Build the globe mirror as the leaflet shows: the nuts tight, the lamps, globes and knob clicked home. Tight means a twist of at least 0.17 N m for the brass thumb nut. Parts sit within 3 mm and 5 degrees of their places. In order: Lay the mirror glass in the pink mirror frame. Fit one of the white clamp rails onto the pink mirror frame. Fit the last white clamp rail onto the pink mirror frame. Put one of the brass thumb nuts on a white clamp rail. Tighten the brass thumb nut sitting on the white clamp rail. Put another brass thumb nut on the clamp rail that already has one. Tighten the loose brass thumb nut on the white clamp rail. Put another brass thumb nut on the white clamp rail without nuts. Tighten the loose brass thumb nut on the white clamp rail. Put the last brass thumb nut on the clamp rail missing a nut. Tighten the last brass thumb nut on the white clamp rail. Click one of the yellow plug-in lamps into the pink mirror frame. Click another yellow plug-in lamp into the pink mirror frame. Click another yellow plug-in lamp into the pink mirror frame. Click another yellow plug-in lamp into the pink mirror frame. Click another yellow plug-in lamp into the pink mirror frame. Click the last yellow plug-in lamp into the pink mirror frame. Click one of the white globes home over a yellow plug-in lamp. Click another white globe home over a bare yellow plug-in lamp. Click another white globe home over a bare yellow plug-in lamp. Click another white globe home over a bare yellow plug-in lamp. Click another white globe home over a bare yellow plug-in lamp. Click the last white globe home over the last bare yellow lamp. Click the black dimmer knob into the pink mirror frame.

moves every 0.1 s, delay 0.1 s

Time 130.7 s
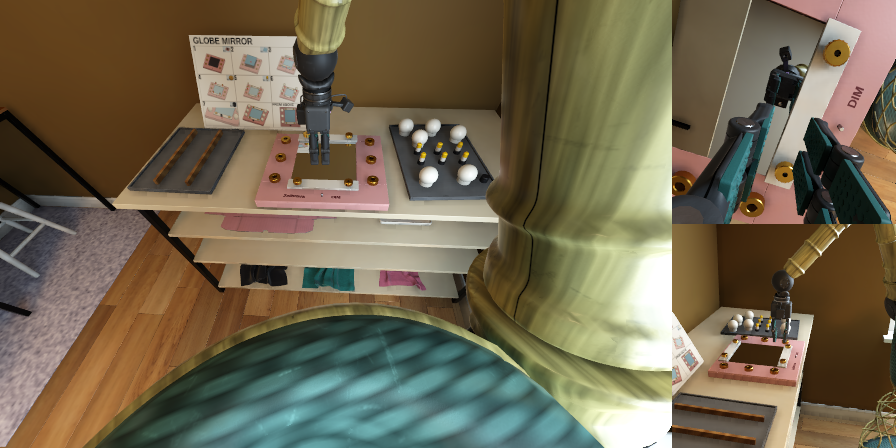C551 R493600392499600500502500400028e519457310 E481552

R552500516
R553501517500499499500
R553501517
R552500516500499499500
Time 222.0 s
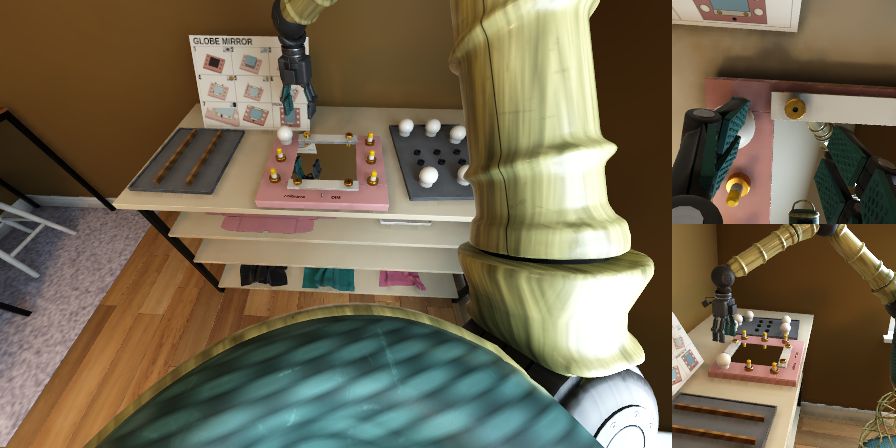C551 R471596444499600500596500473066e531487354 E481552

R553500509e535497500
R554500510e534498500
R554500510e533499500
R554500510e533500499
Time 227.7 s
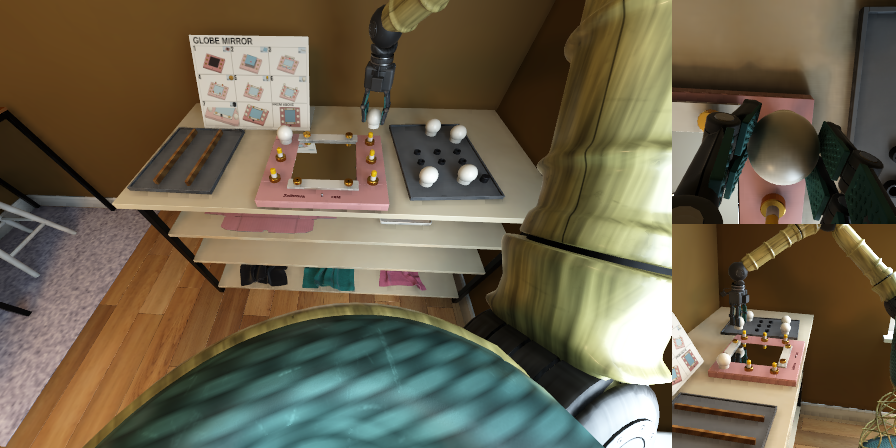C551 R528602443500600500596500473048e571483348 E481552

R496500489
R498503496
R499505499
R499506499
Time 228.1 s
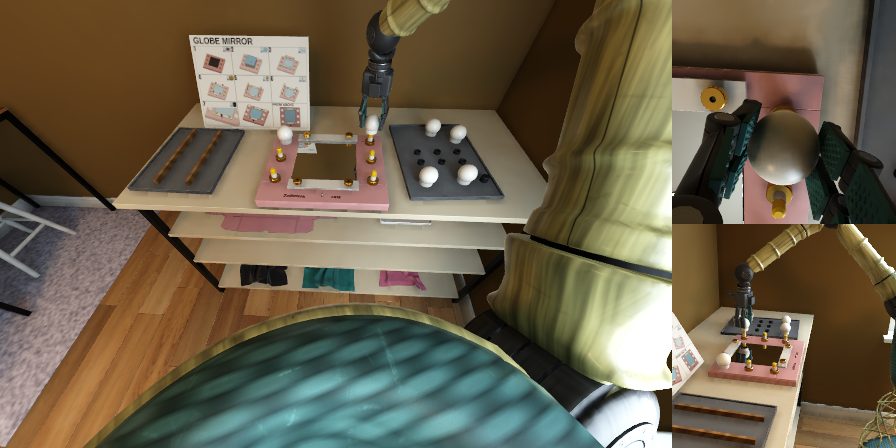C551 R527602438500600500596500473048e570480346 E481552

R499508499
R500515500
R500521500e502509509
R500521500
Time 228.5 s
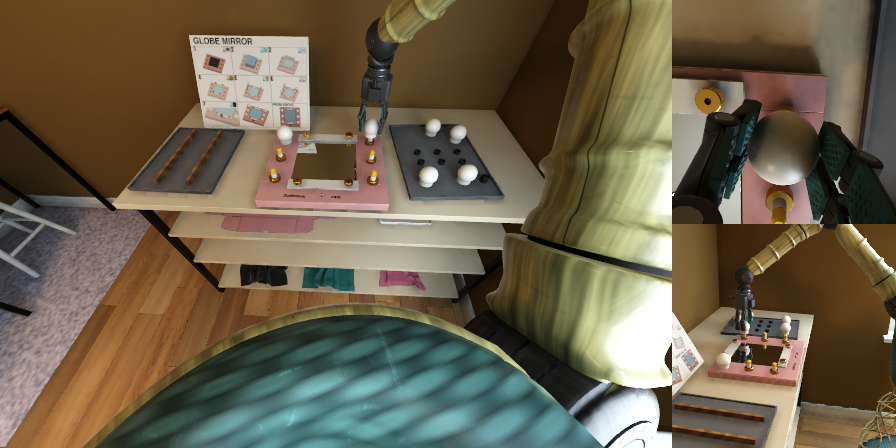C551 R527608438500600500596500473048e570483349 E481552

R500519500
R499516500
R500513500
R500513500
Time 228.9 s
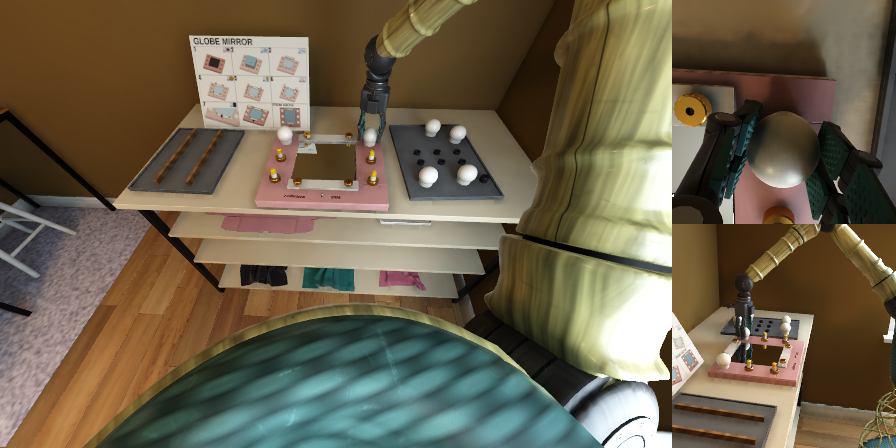C551 R527614439500600500596500473047e570485352 E481552

hold
hold
R500505500
R500498500
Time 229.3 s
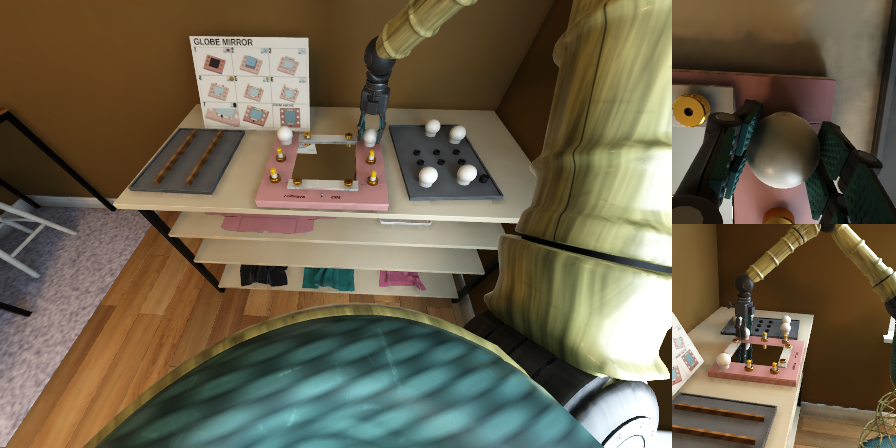C551 R527614439500600500596500473047e569485352 E481552

R499497500
hold
hold
R499497500500500500518
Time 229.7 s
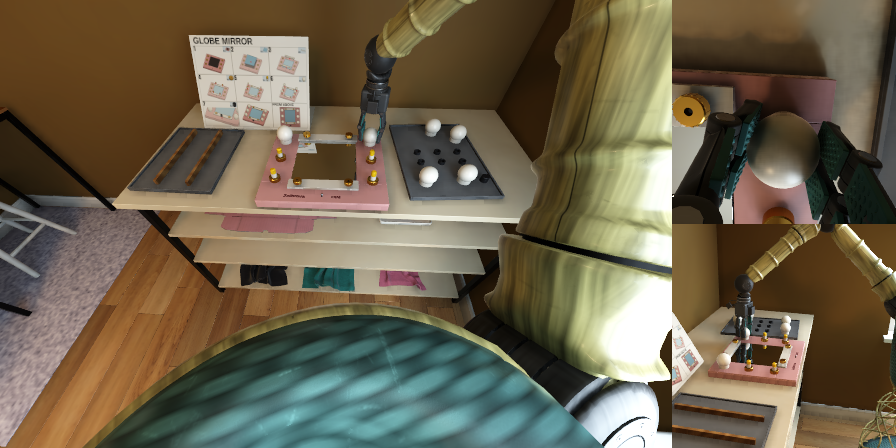C551 R527614438500600500596500473047e569485351 E481552

hold
hold
hold
R500493500
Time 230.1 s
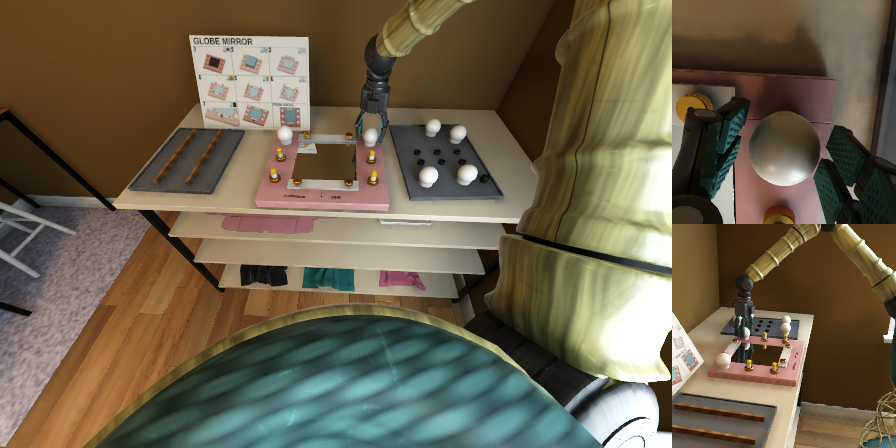C551 R527613438500600500596500473065e569484351 E481552

R500480500
R503467501
R510459503e514489485
R523465508
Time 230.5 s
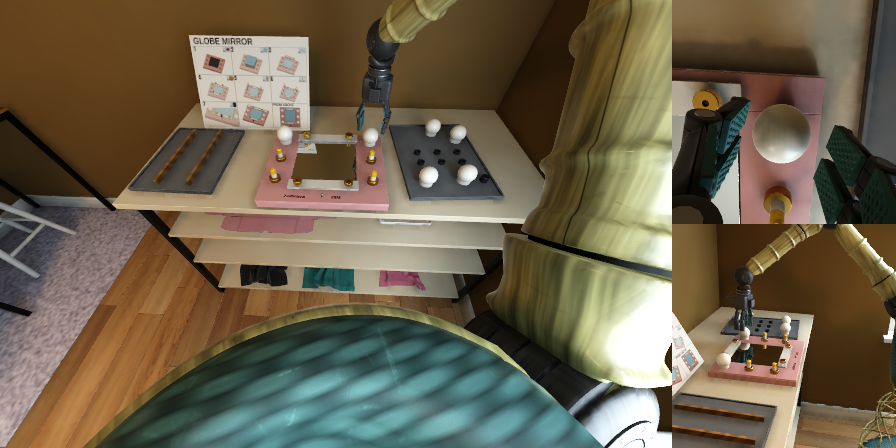C551 R529601439500600500596500473065e573480346 E481552

R539482514
R549496518
R552501520e529514504
R551501519
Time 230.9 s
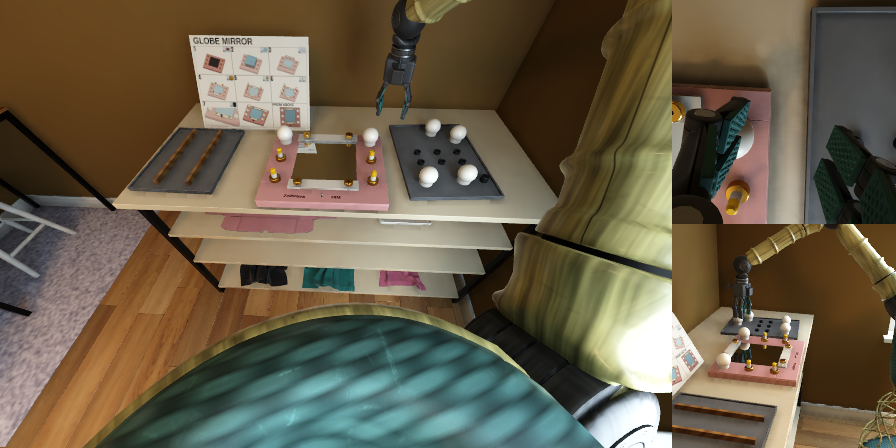C551 R545596445500600500596500473065e580481344 E481552

R551501518
R550500518
R551499519e523517504
R550503518e523519506
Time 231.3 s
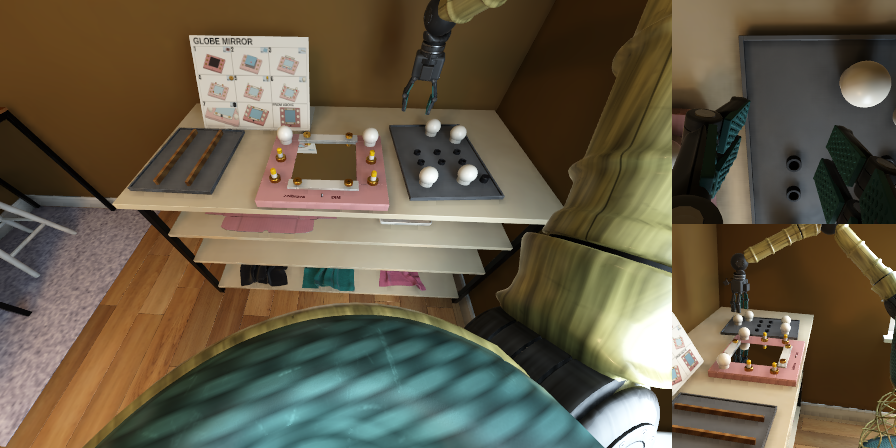C551 R567596453500600500596500473065e591488346 E481552

R547511517e519521508
R537518514
R524523509
R512518504
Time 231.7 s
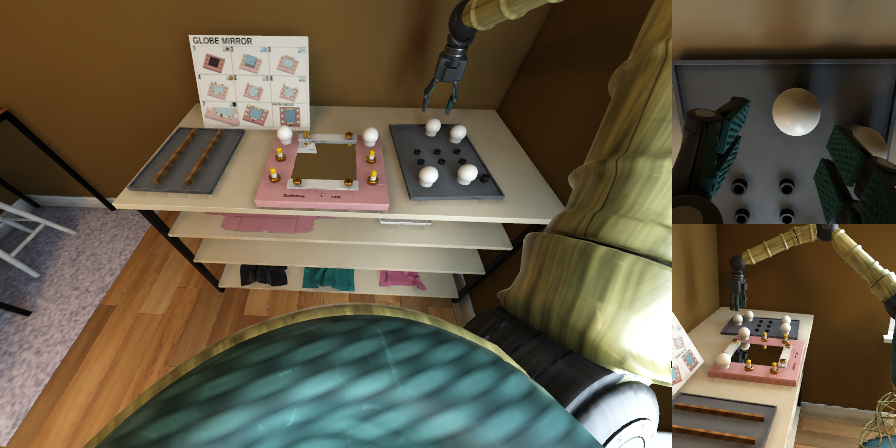C551 R586603461500600500596500473065e600498350 E481552

R504508501
hold
hold
hold
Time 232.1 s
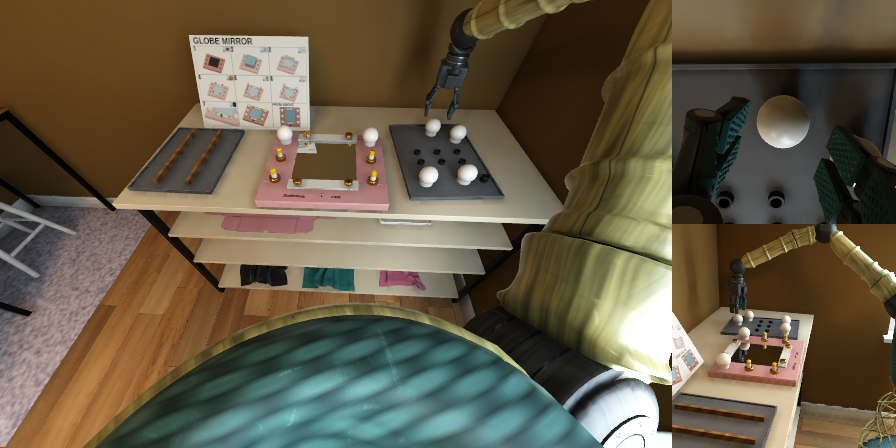C551 R587605461500600500596500473065e601499351 E481552

R499512500
R499524500
R499529500
R499524500
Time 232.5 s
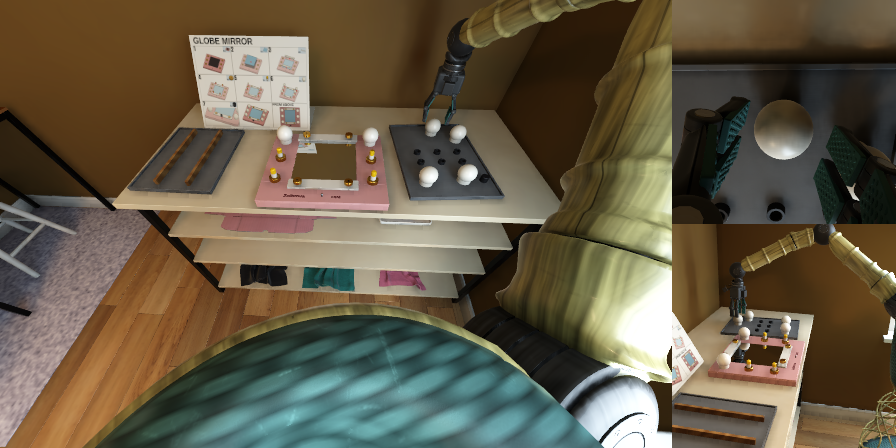C551 R587612461500600500596500473065e600501353 E481552

R499515499
R499506500
hold
hold
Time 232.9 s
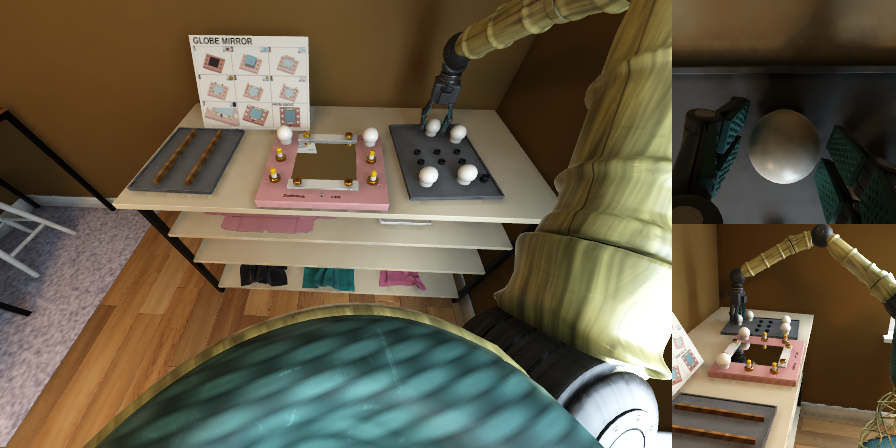C551 R587618461500600500596500473065e600504355 E481552

R500499499500500500470
hold
hold
hold
R499498500
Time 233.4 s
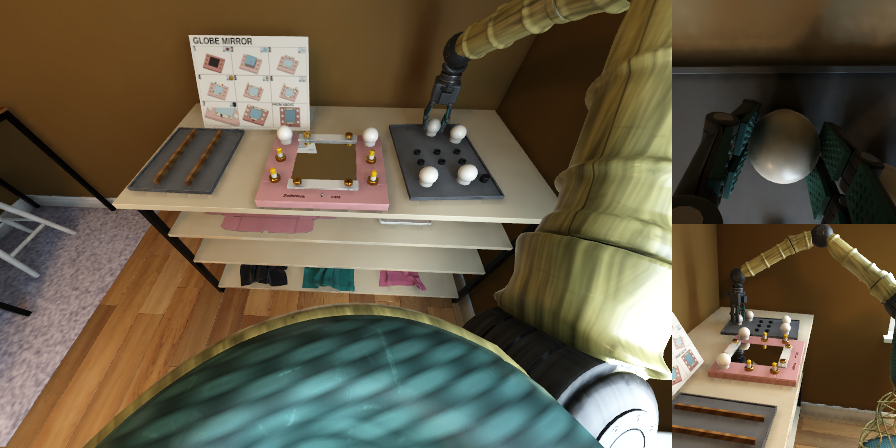C551 R587618461500600500596500473049e600504355 E481552

R499487500e504497496
R499472499
R499457499
R496450497
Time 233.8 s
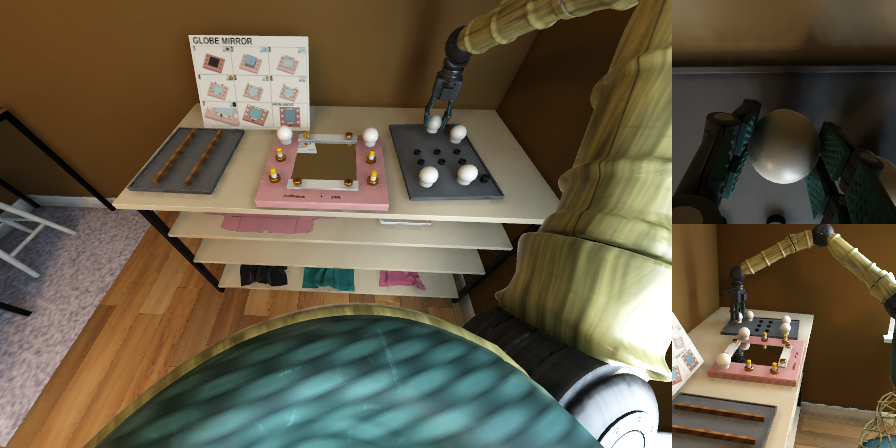C551 R587613461500600500596500473049e601503353 E481552

R484457489
R471470480e493475482
R460484473e491476483
R455494470
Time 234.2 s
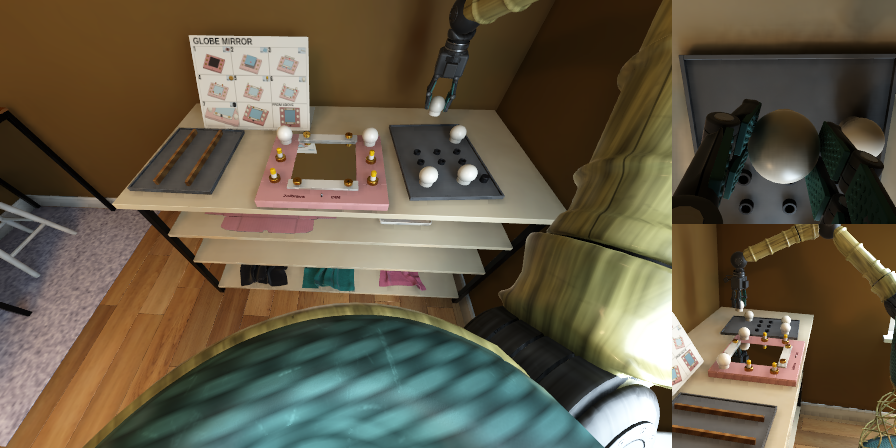C551 R579595455500600501596500473049e598490344 E481552

R454499469
R454500468
R454500468e486482488
R454499469
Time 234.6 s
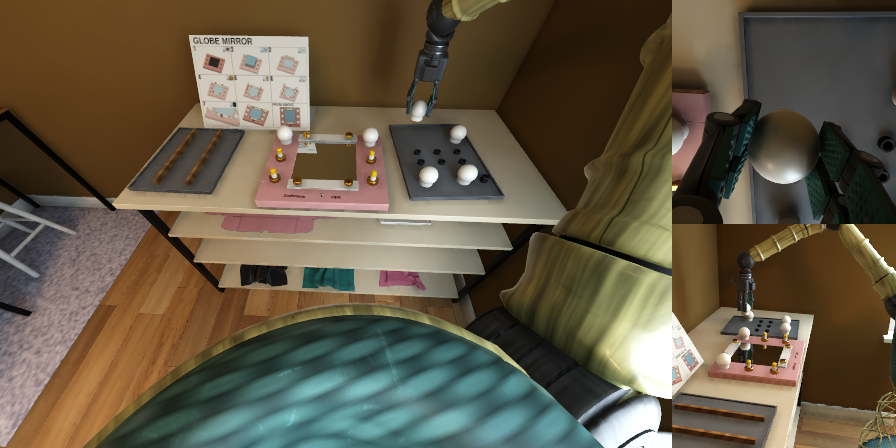C551 R559594442501600501596500473049e590480339 E481552

R454499469
R454500468
R455504469e481487493
R459509472
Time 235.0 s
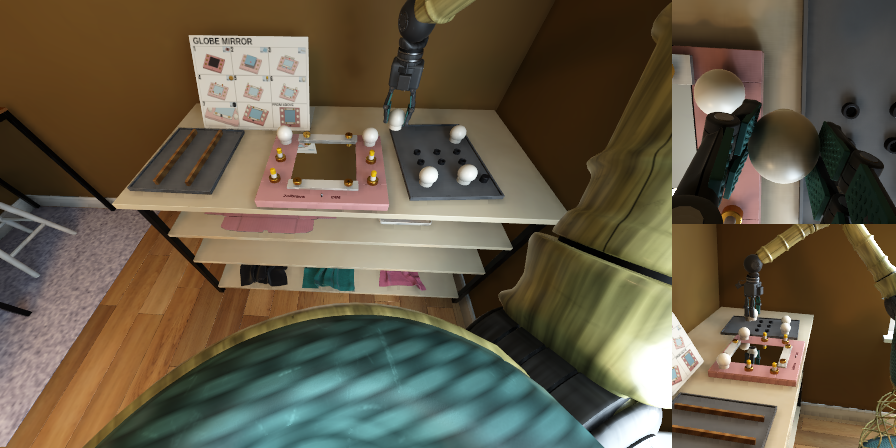C551 R540595428501600500596499473049e581473334 E481552

R470515480
R481517488
R491511494
R497504498
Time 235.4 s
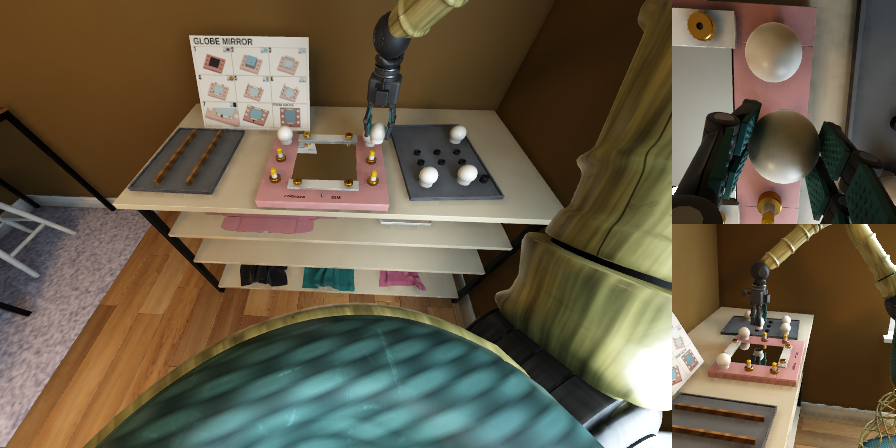C551 R529600421501600500596499473049e575472335 E481552

hold
hold
R497501489
R494502480
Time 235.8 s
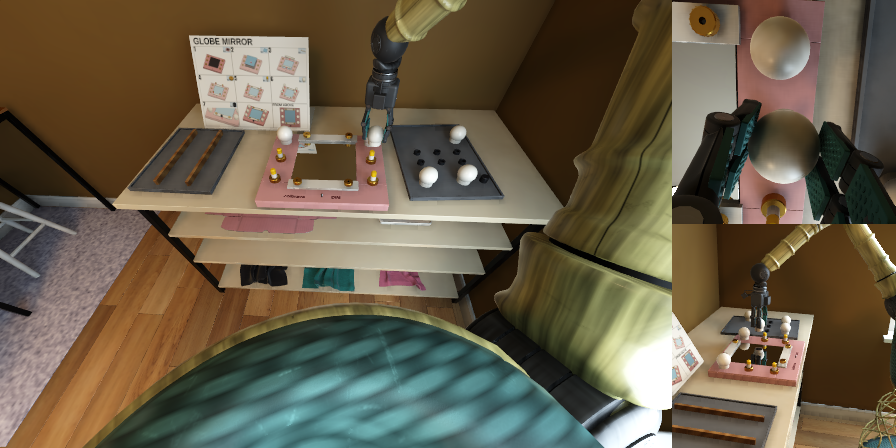C551 R528601420500600500596500473049e575472335 E481552

R494500481
R496499489
R499503496
R500506499
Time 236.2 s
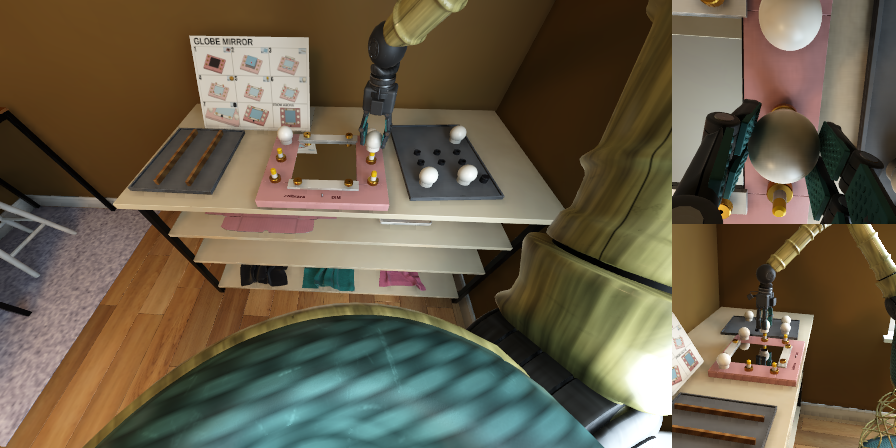C551 R526602413500600500596500473049e574469332 E481552

R499507500
R499508500e502505505
R500514500
R500520500
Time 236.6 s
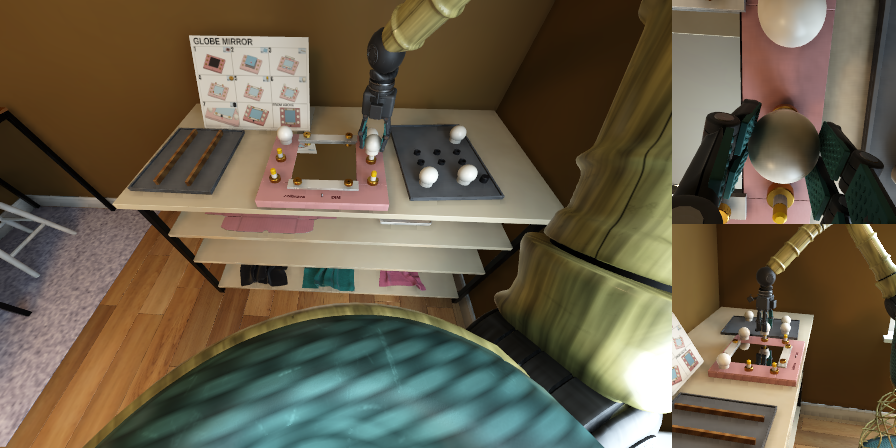C551 R526605413500600500596500473049e573470333 E481552

R499521500
R499519500
R500516499
R500513499
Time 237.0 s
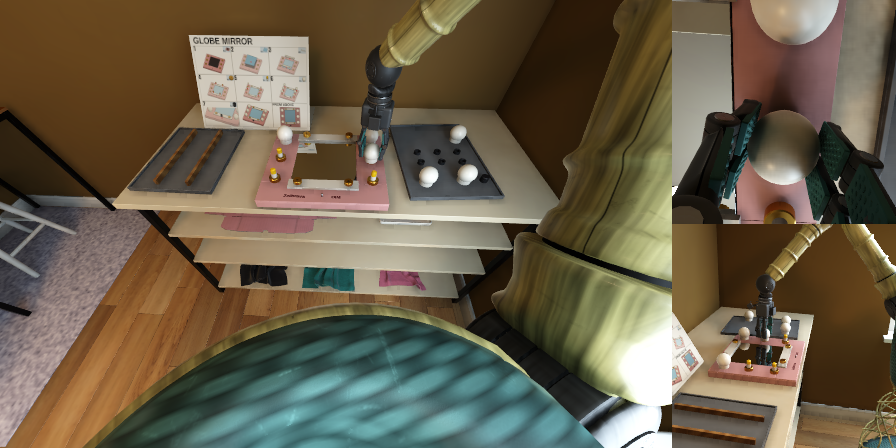C551 R526614413500600500596500473048e571473338 E481552

R500511500
hold
R500512500
hold
R500510500
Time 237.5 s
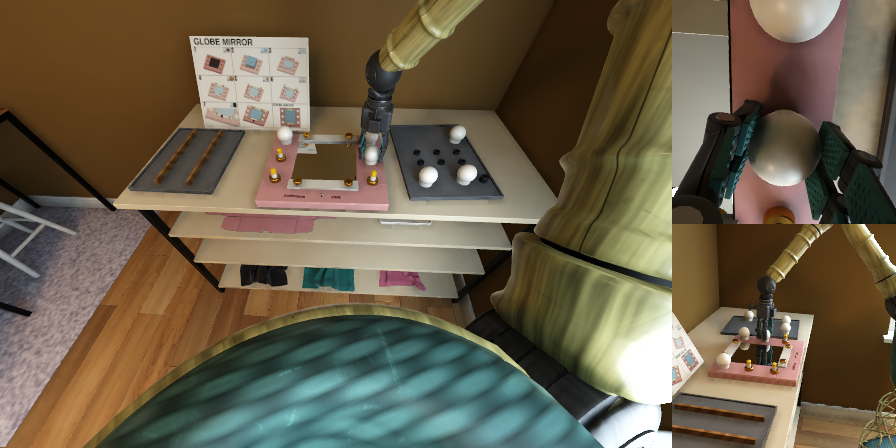C551 R526614413500600501596500473047e571473339 E481552

R500504500
R500498500
R500497500
R499497500
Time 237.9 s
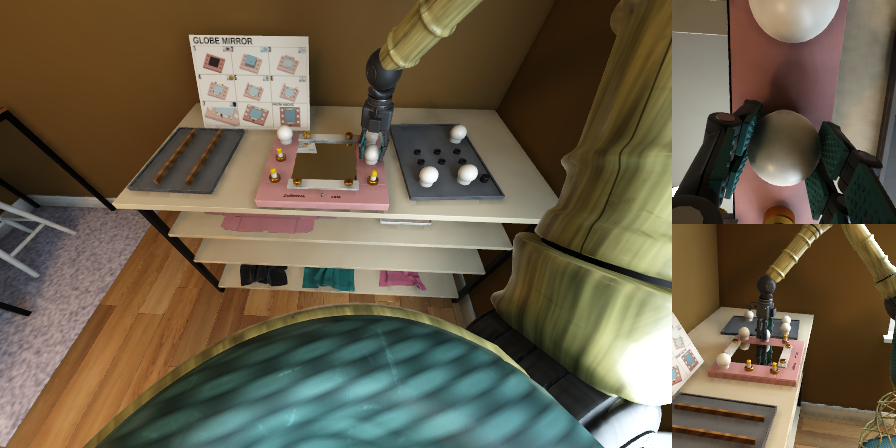C551 R526613413500600500596500473047e571473338 E481552

R499498500
hold
R500497500
R500489500
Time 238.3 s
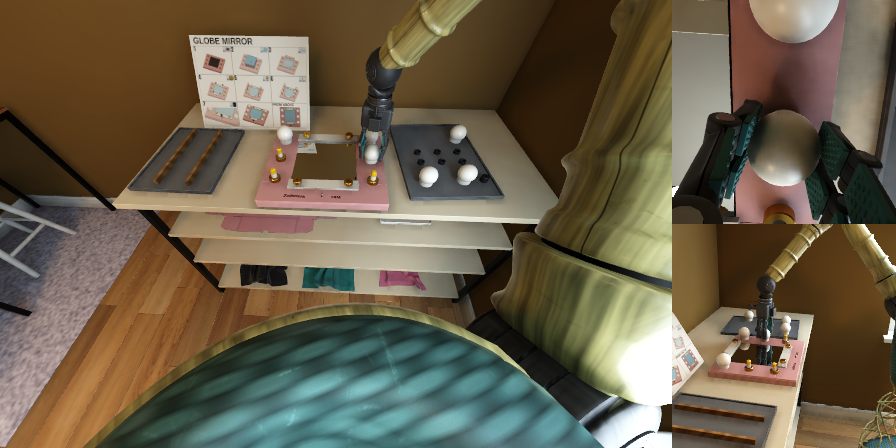C551 R526613413500600500596500473047e571473338 E481552

R499480500e509494490
R499469499
R500462497
R501465486
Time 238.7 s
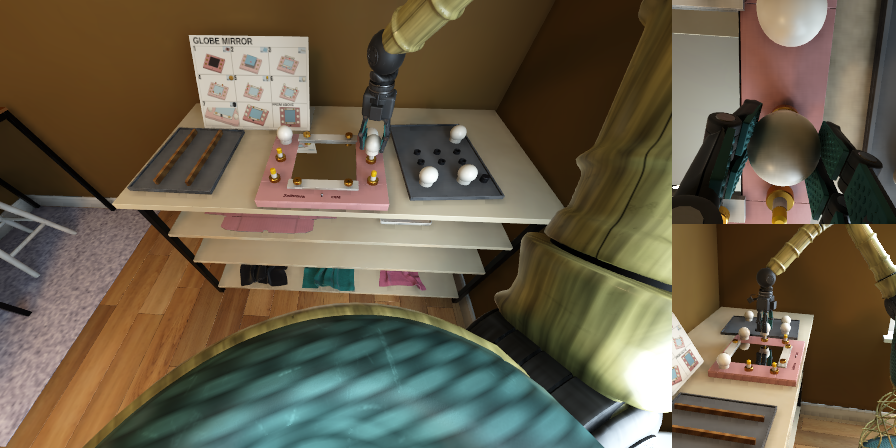C551 R526603413500600500596500473047e573470333 E481552

R501475473
R502493466
R502508466e506492484
R501516474e504497494
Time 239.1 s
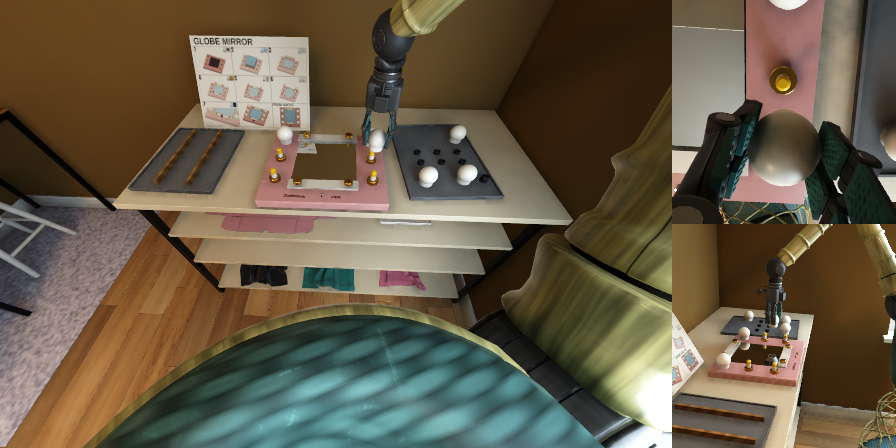C551 R527595401500600501596500473047e576463322 E481552

R501516484e500499500
R500510492e499500501
Re499500500
hold
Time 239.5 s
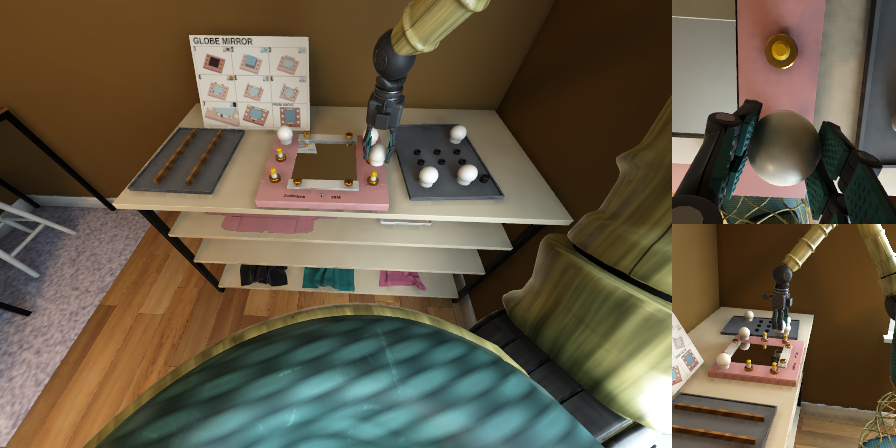C551 R527601395500600500596500473047e576462320 E481552

hold
R496502489
R494504479
R495503481
R497502489
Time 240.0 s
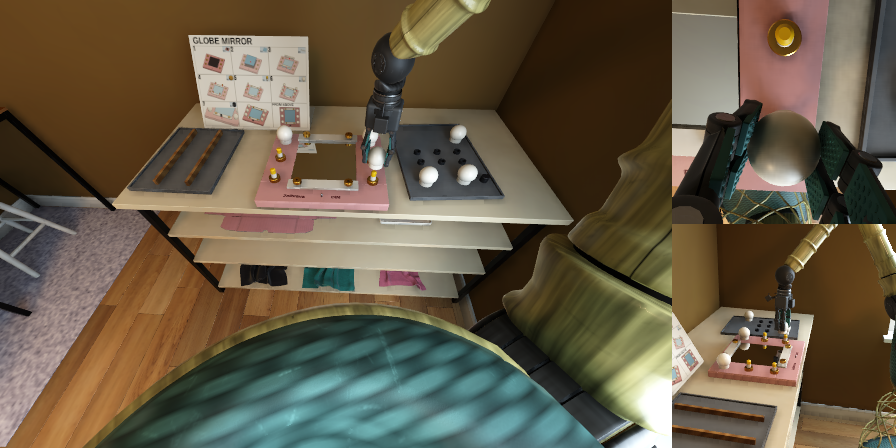C551 R526602391500600500596500473047e575461318 E481552

R499504496
R499505499
R499506500
R500509500
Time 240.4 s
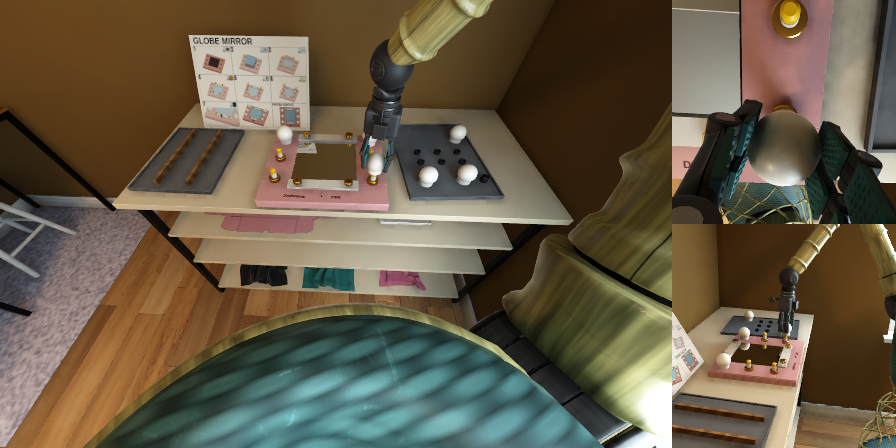C551 R525603388500600500596500473047e574460318 E481552

R500515500
R500520500
R500521500
R500520500e497507514
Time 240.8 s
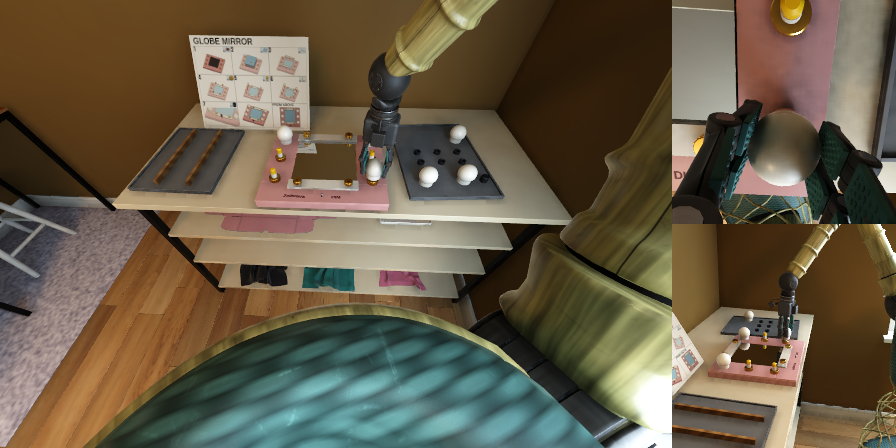C551 R525611388500600500596500473047e570463324 E481552

R500516500e498507511
R500513500e497505508
R500513500e496504508
Re496504507
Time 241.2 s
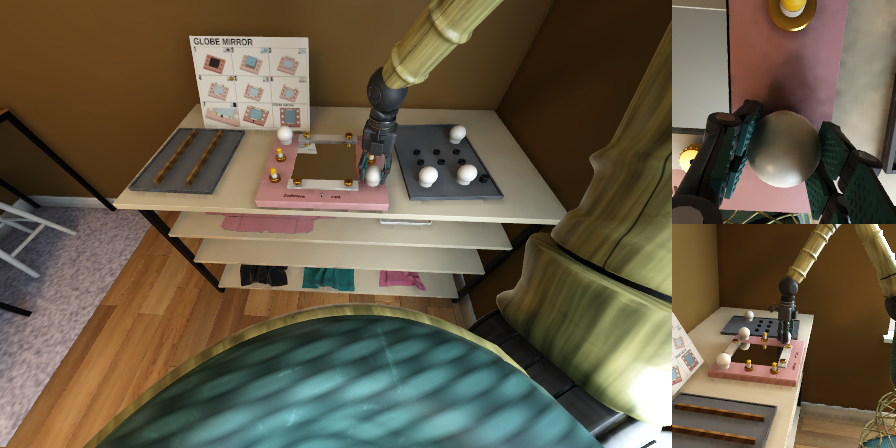C551 R525614389500600501596500473047e570464327 E481552

hold
hold
R500505500
R500498500
